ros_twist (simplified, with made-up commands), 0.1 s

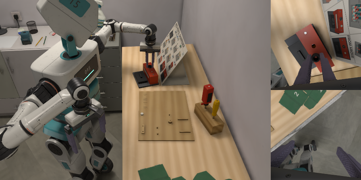R 330 -311 301, 0 0 -100, -36 -93 0, 128. L 283 507 117, 0 -1 -100, 96 27 0, 24. Base. Camera 768 -835 1094, -31 70 -64, 92 39 -3

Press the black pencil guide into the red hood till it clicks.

right_twist: {linear: {x: 0.000, y: 0.000, z: 0.000}, angular: {x: 0.00, y: 0.00, z: 0.00}}
right_gripper: {position: 0.128}
left_twist: {linear: {x: -0.026, y: 0.060, z: -0.041}, angular: {x: -0.02, y: 0.02, z: 0.16}}
left_gripper: {position: 0.015}
cmd_vel: {linear: {x: 0.000, y: 0.000}, angular: {z: 0.00}}
